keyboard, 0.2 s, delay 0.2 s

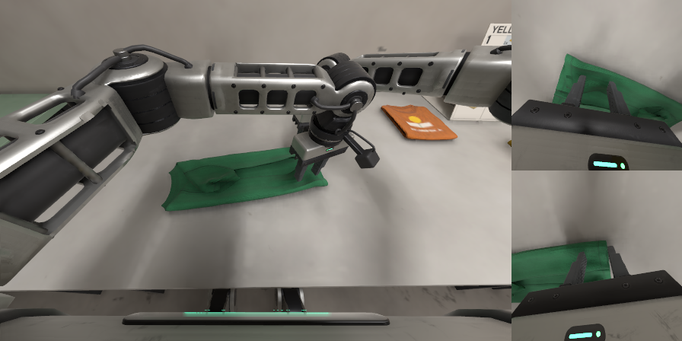R 157 367 403, -6 100 -3, 97 7 22, 40. L 128 332 258, -3 100 3, -92 -2 -39, 40. Base. Head 0 52. Camera 401, 0 78 62, 100 0 0

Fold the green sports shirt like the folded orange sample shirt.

R> f4 L> d15 f21 w5 e2 j1
